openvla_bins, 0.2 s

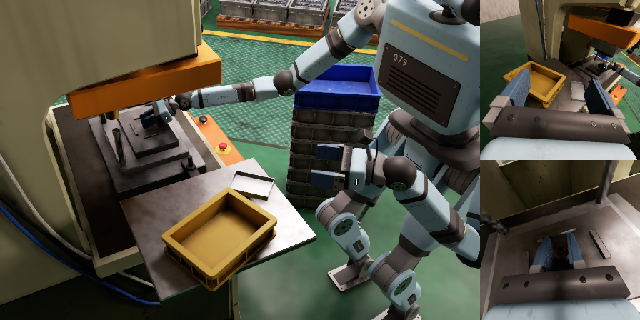R -370 -154 1776, -90 44 4, -27 -62 74, 25. L 182 10 1047, -96 -11 24, 26 -58 77, 94. Camera 1940, 0 -76 -65

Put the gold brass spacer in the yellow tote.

130 125 125 125 119 138 2 128 128 128 128 128 128 255
